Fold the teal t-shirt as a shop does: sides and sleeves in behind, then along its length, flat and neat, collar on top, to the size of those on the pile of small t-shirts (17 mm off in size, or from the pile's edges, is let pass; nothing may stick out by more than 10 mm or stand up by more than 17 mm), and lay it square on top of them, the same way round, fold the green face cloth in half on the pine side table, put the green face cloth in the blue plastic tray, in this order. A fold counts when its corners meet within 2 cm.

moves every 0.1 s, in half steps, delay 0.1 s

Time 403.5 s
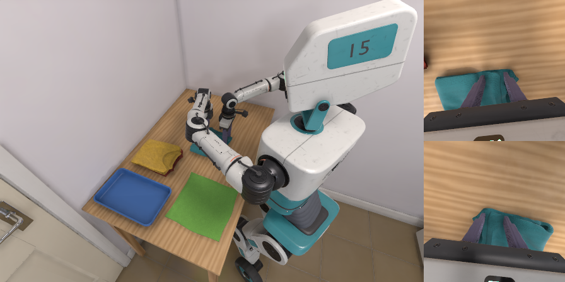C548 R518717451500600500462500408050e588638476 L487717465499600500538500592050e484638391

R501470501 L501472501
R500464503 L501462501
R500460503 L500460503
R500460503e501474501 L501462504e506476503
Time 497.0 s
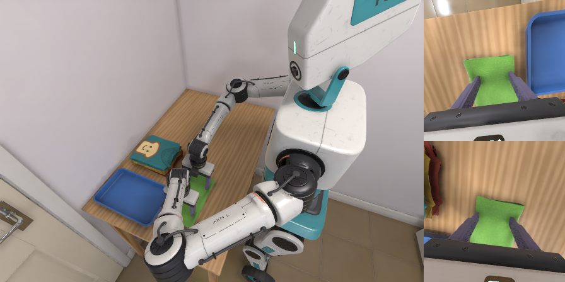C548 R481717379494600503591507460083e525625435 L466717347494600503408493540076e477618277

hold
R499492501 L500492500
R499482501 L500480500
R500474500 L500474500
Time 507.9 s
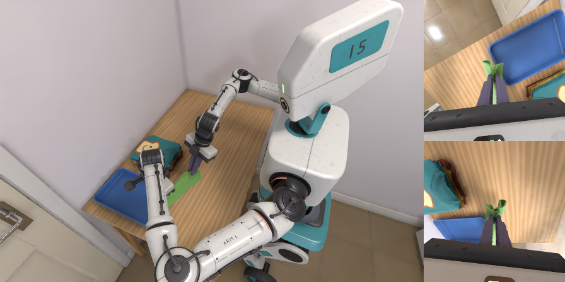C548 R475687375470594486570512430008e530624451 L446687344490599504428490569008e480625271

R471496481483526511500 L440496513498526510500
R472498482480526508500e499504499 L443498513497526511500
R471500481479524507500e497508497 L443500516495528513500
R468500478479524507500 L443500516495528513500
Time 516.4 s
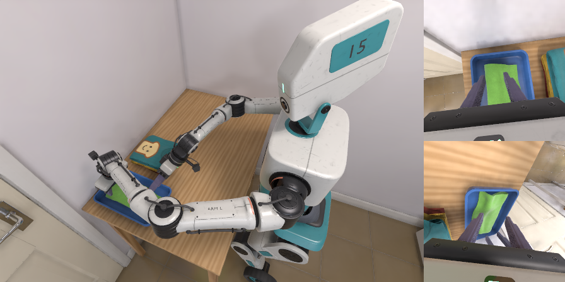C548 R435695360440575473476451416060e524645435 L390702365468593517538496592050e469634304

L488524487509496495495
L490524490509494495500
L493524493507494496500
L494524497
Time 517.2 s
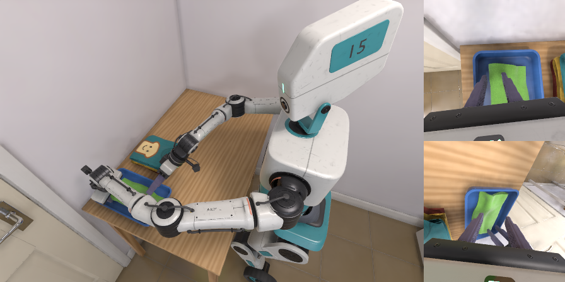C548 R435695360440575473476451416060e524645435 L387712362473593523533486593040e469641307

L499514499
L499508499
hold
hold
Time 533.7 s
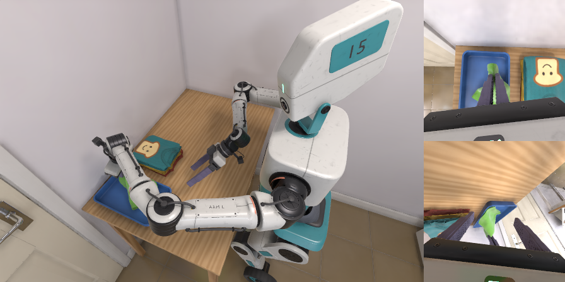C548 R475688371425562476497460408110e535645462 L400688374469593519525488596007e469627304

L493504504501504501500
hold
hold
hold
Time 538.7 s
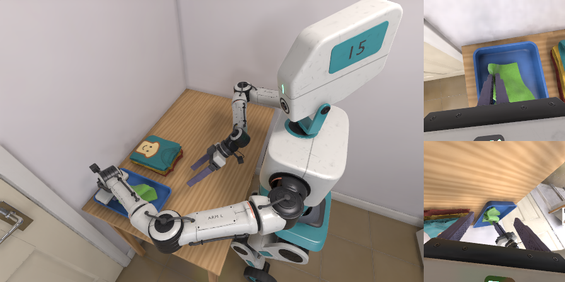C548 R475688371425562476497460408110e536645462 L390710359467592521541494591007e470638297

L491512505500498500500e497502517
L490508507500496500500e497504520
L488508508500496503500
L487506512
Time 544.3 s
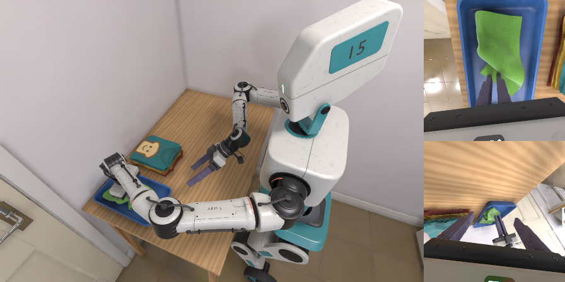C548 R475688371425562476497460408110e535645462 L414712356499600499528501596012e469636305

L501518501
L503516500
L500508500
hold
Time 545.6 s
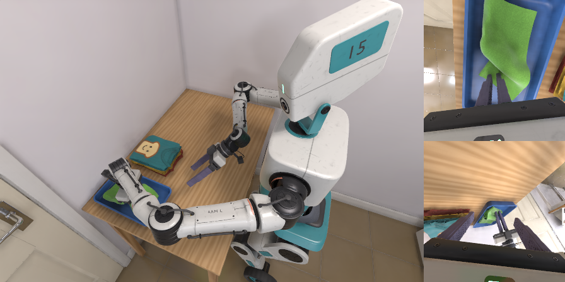C548 R475688371425562476497460408110e536645462 L418716353500600500512500599012e469636300

L516502488500480500500
L513502490500482500500
L512502492499482499500
hold
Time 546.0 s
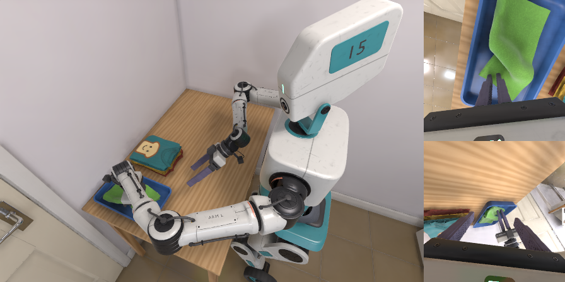C548 R475688371425562476497460408110e536645462 L421716351499600500497500600012e470636295

L501502499
hold
hold
L504502496500492500500
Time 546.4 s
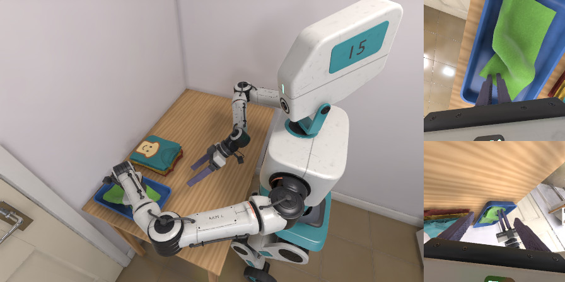C548 R475688371425562476497460408110e536645462 L422716350500600499492501600012e470636295

L510502493500484500500
L514502492500482500500
L519502491500482500500
L520502489500480500500
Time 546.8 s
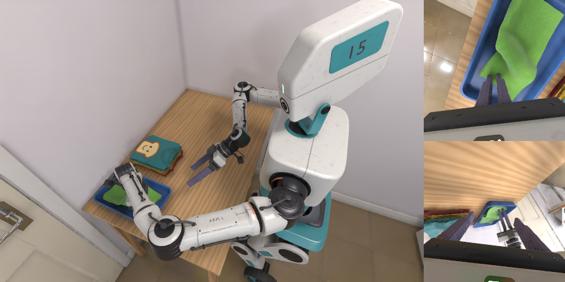C548 R475688371425562476497460408110e536645462 L424716349500600499483501599012e471636292

L519502488500480500500
L519502488501482499500e503490480
L517502489501482499500e506490483
L516502490499482499500e505496487
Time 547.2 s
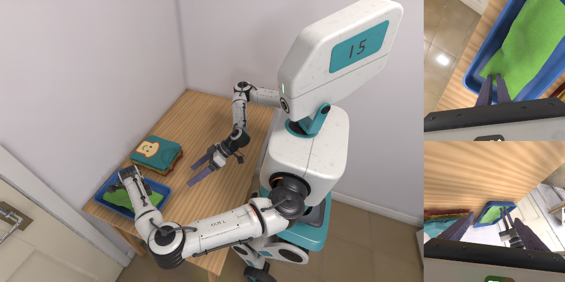C548 R475688371425562476497460408110e536645462 L428716346500600500467500595012e472635287

L513502493499484499500e503502489
L507502496500490500500
L503502497500496500500
hold
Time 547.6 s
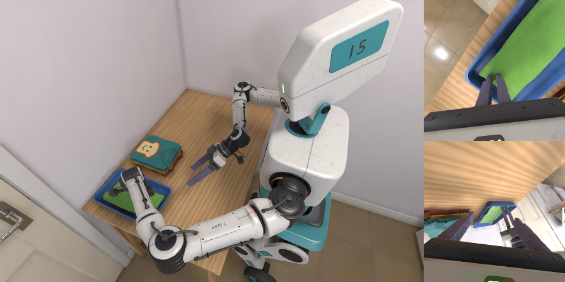C548 R475688371425562476497460408110e536645462 L431716345500600500458500591012e473634285

hold
L500492500
L500482500
L500472500
L499466501
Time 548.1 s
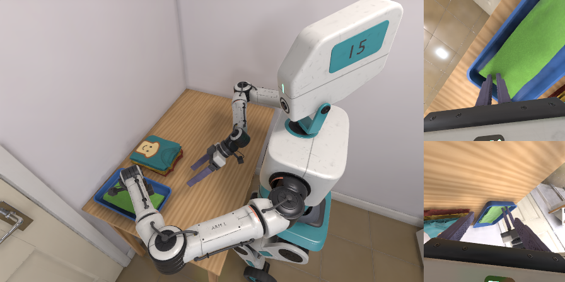C548 R475688371425562476497460408110e536645462 L431714345500600500458500591012e473634285

L499462501
L500458503500502500514
L501456501500508506500
L501454501501514510528
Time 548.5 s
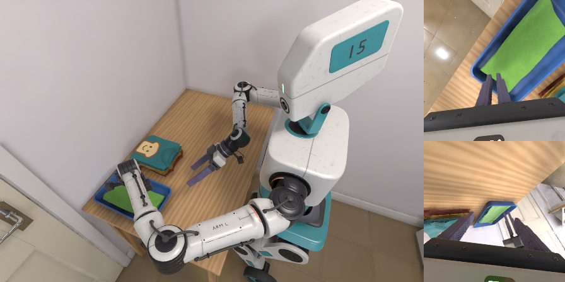C548 R475688371425562476497460408110e536645462 L431705346499600500460500591012e473631284

L503448503501516513500
L507444504503516514514e512474478
L511440503503518514500
L511438503501518513514
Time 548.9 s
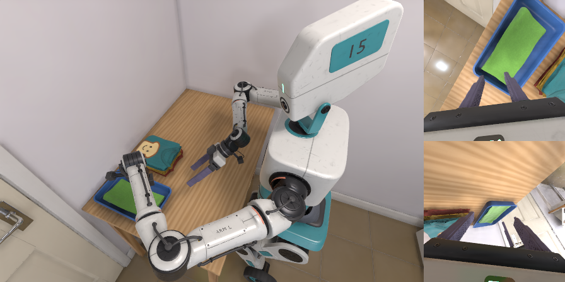C548 R475688371425562476497460408110e536645462 L432693346489599502471495596054e475626280

L513438505501518513500
L514436506503518511514
R500500500 L515438505503516511500
L514442503501516513514
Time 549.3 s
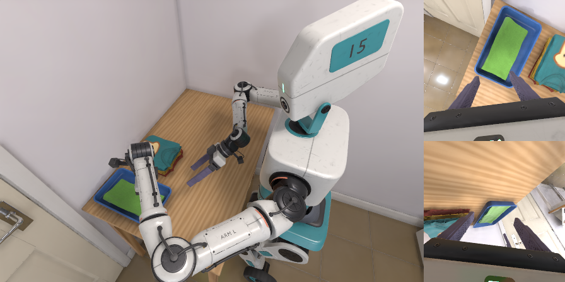C548 R475688371425562476497460408110e536645462 L435679347479598506486491599082e478622275

L513446505501518513500
L511450506503518514514e513482485
L508460503503516514500
L507468502503516511500
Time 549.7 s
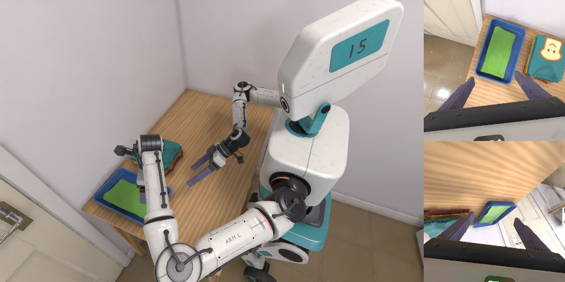C548 R475688371425562476497460408110e536645462 L437669348471595510498489599110e481619271

L503482503501510507500
hold
hold
hold
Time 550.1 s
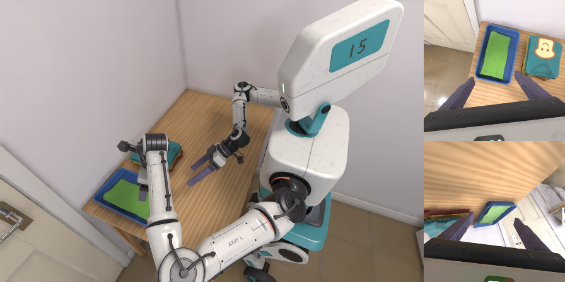C548 R475688371425562476497460408110e536645462 L438665348466593513506488599110e482618269

hold
hold
hold
hold
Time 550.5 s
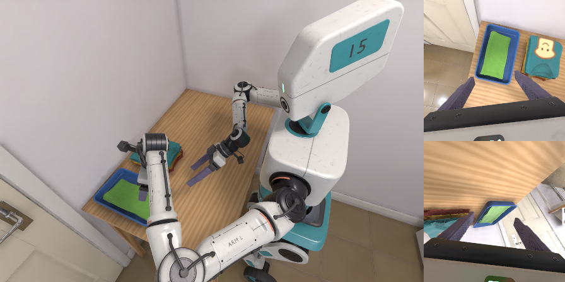C548 R475688371425562476497460408110e536645462 L438665348466593513506488599110e482618269

hold
hold
hold
hold
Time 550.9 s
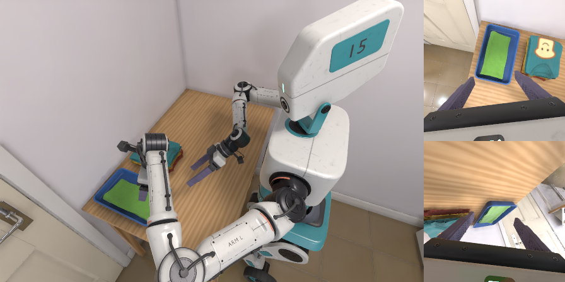C548 R475688371425562476497460408110e536645462 L438665348466593513506488599110e482618269

done
